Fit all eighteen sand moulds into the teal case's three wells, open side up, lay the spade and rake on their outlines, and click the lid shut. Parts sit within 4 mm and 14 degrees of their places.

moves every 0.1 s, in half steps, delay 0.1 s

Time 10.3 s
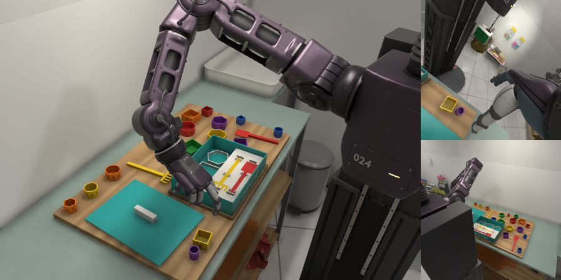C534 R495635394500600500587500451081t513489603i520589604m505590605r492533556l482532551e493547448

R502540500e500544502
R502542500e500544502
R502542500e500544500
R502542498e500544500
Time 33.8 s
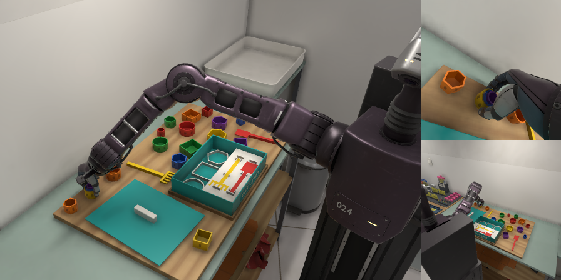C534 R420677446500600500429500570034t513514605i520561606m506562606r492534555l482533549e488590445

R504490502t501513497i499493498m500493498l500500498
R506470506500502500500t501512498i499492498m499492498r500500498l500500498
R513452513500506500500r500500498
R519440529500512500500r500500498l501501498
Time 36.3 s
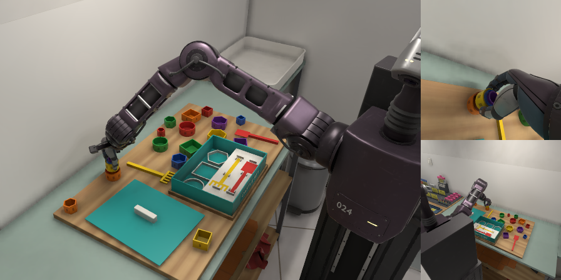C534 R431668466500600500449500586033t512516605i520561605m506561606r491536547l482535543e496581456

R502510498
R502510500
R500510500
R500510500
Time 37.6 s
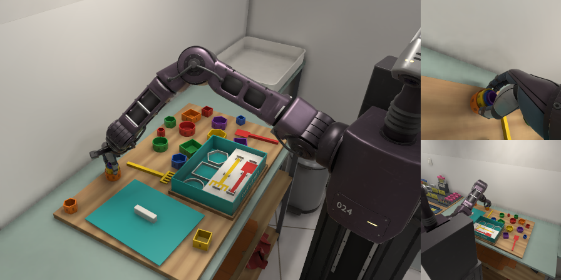C534 R431672466500600500449500586035t513514605i520562605m505562605r492536547l482535543e495584456

Rt500490499i500511500m500512500l500500502
Rt500493499i500508500m500508500r500498505l500498504
Rr500499503l501497504
Rr500498505l501499504
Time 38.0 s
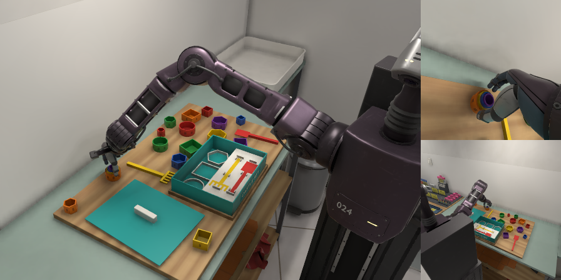C534 R431672466500600500449500586053t512506604i520571605m505572605r492536549l482535545e495584456

Rt500501500m501500500r500499504l501500503
R502504498r500499504
R502518498r500500502l500500501
R502528500
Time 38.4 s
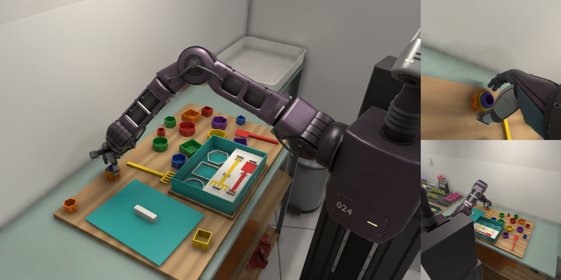C534 R431672466500600500449500586054t512506604i520572605m505573605r492534554l482533549e494584456

R502522500
R502508500500500500500
hold
hold
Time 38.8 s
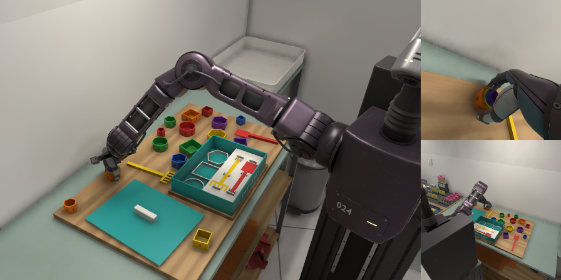C534 R431677466500600500449500586053t512506604i520572605m506573605r492534555l482533550e493587456

Rt500502500i500498500m500499500
Rt500506500i500495500m500495500
Ri500495500
Rt500505500i500495500m500495500
Rt500504500i500495500m500495500
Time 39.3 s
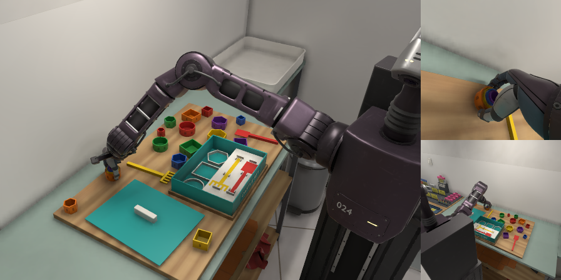C534 R431677466500600500449500586044t513511604i520567605m506568605r492534555l482533550e493587456

Rt500499500i500499500m500495500
Rt500501500m500499500
Rt501507500i500498500m500499500
Rt501512499i499495500m500497499r500500498l500500498
R502498498t501513498i499494499m500495498
Rr500500497l501500498
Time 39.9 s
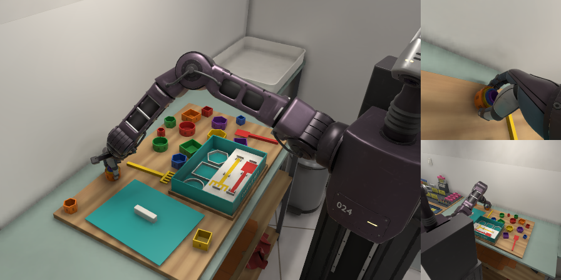C534 R431677466500600500449500586041t513513604i520566606m506566606r492534554l482533549e493587456

R504484502t500513498i499492499m500493498l501501498
R508462506r500500498
R519446517500504500500r500500498l500500498
R530440533500508500500
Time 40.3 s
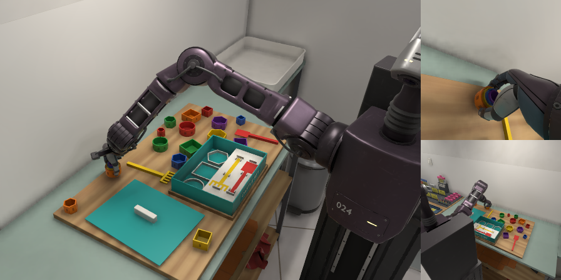C534 R432672467500600500449500586040t512513604i520565605m506565605r492534551l482534546e495584456

R544452552500510500500i500493499r500500498l500500498
R557474567500512500500
R566492577500514500500
R568498581500516498500t501513498m499494499r500501498l500501499
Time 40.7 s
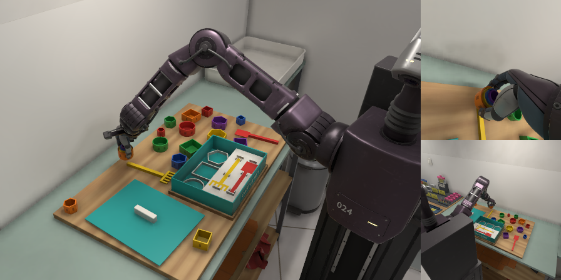C534 R442664478500600500456500590040t512513604i520565605m506565605r492534549l482534544e501574459

R570498583500518498500
R570498581502518500500
R563498573502514500500
R553502562502512500500
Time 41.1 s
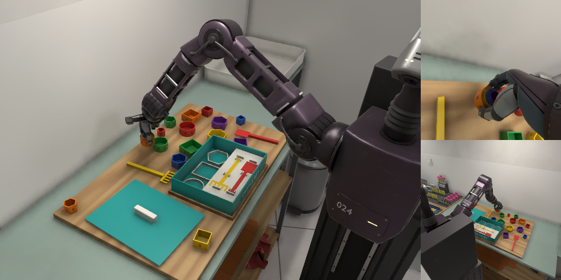C534 R456664496500600500467500594040t512513604i521565605m505565605r492535548l482535543e507569463

R538504544500510500500i499493499r499501499l500500499
R521504523
R510504510502502498500
R504502502
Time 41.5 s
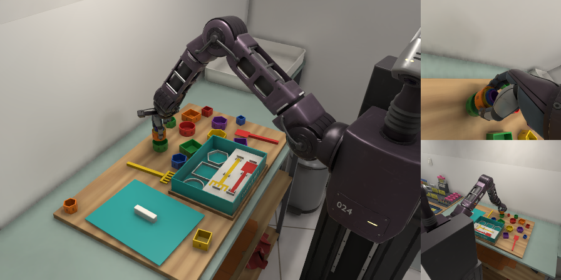C534 R463665504500600499472501596040t512513604i520565605m505565605r491535547l482535543e510568465

R502500500
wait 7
R502500496
hold
hold
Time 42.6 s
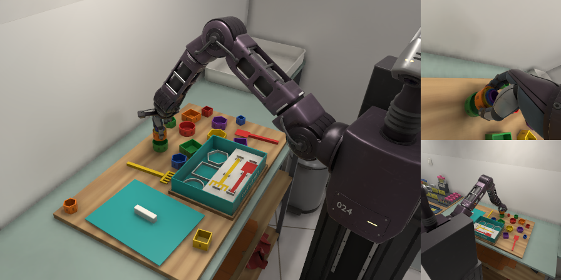C534 R463666504500600500472500596040t512513604i520565605m505565605r491535547l482535543e509569465

R500498498
R500500498
R502506496
R502510496
R502512496500500502500
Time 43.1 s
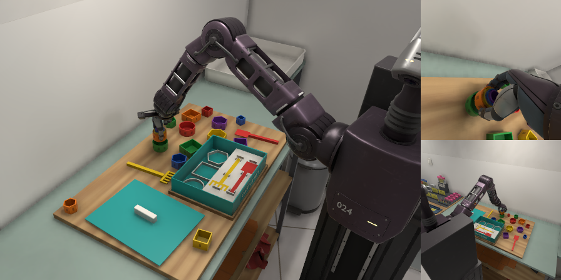C534 R463667504500600500473500596040t512513604i520565605m505565605r491535547l482535543e509569465

R502512498
R502510498
R502510498
R500510498
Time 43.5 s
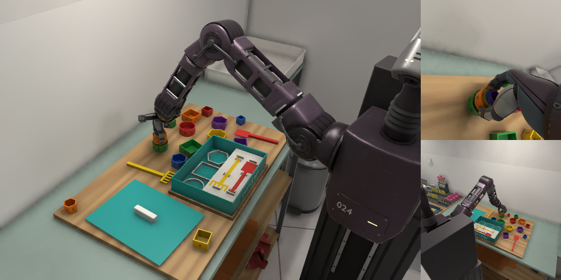C534 R463669504500600500473500596040t512513604i520565605m505565605r491535547l482535543e508571466

R500510498e490512498
R500510498
R502510498
hold
